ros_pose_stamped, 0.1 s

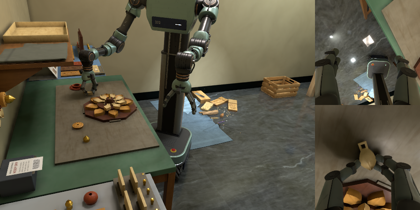R 473 -392 37, 0 0 -100, -95 31 0, 29, tips 0 -23 144, 12 25 146, -12 20 145. L 656 237 160, 0 0 -100, 0 -100 0, 126, tips 0 75 145, 12 -74 147, -12 -74 147. Base. Camera 1688 456 720, -84 -27 -47, -33 94 5
right_pose: {position: {x: 0.4727, y: -0.3923, z: 0.0366}, orientation: {x: 0.588, y: -0.809, z: 0.001, w: 0.001}}
right_gripper: {position: 0.0290}
right_thumb: {thumb_x: 0.0000, thumb_y: -0.0233, thumb_z: 0.1445}
right_index: {index_x: 0.0115, index_y: 0.0252, index_z: 0.1463}
right_middle: {middle_x: -0.0115, middle_y: 0.0205, middle_z: 0.1452}
left_pose: {position: {x: 0.6560, y: 0.2367, z: 0.1603}, orientation: {x: -1.000, y: 0.000, z: 0.001, w: 0.001}}
left_gripper: {position: 0.1261}
left_thumb: {thumb_x: 0.0000, thumb_y: 0.0751, thumb_z: 0.1454}
left_index: {index_x: 0.0115, index_y: -0.0741, index_z: 0.1465}
left_middle: {middle_x: -0.0115, middle_y: -0.0741, middle_z: 0.1465}
base: {forward: 0.0000, left: 0.0000, turn_left: 0.000}

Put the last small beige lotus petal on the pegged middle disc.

right_pose: {position: {x: 0.4834, y: -0.3812, z: 0.0525}, orientation: {x: 0.536, y: -0.844, z: 0.003, w: 0.001}}
right_gripper: {position: 0.0140}
right_thumb: {thumb_x: 0.0000, thumb_y: -0.0145, thumb_z: 0.1427}
right_index: {index_x: 0.0115, index_y: 0.0142, index_z: 0.1443}
right_middle: {middle_x: -0.0115, middle_y: 0.0157, middle_z: 0.1442}
left_pose: {position: {x: 0.6559, y: 0.2366, z: 0.1605}, orientation: {x: -1.000, y: 0.000, z: 0.001, w: 0.001}}
base: {forward: 0.0003, left: 0.0001, turn_left: 0.000}
